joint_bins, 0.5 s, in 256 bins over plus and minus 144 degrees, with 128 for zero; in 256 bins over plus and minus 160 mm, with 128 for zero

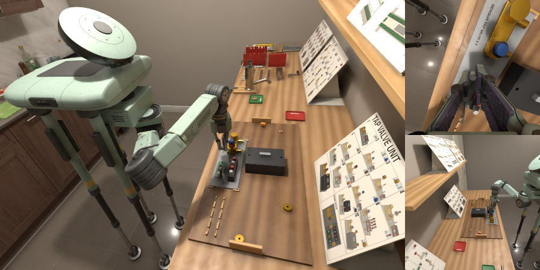R joints 67 104 -62 131 -60 100 -43, 536 15 109, 0 1 -100, 92 39 0, 10. Torso joints 609. Base. Camera 723 -694 727, -28 75 -60, 96 26 -12

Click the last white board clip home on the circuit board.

132 125 125 130 124 127 124 14 127 128 128 128
